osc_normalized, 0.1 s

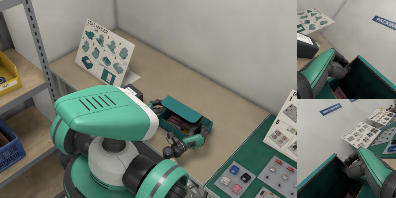R 550 -51 129, 94 33 -5, 34 -91 24, 2, tips 19 41 123, 19 60 128, 5 56 127, -12 48 120, -27 49 109. L 557 160 129, 91 -42 -5, -42 -87 -26, 0, tips 17 -44 123, 19 -59 128, 3 -56 126, -12 -56 120, -28 -49 110. Base. Camera -379 -484 1269, 56 45 -70, 63 -77 0

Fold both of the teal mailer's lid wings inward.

[0.000, 0.000, 0.000, 0.000, 0.000, 0.000, 0.92, 0.000, 0.000, 0.000, 0.000, 0.000, 0.000, 0.000, 0.007, -0.001, 0.000, 0.006, 0.000, 0.000, 0.007, 0.000, 0.000, 0.000, 0.000, 0.000, 0.000, 0.000, 1.00, 0.000, 0.000, 0.000, 0.000, 0.000, 0.000, 0.000, 0.000, 0.000, 0.000, 0.000, 0.000, 0.000, 0.000, 0.000, 0.000, 0.000, 0.000]
